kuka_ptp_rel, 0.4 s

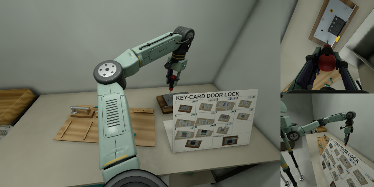R joints -15 106 80 79 -104 -102 -9, 738 -248 982, 0 0 -100, -84 -54 0, 30. Torso joints 618. Base. Camera 239 -9 1355, 74 -8 -66, -10 -99 0

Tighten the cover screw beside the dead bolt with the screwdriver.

PTP_REL {A1 0.89, A2 -2.03, A3 -2.24, A4 -0.88, A5 2.63, A6 -2.22, A7 46.52}
GRIP(21.2)
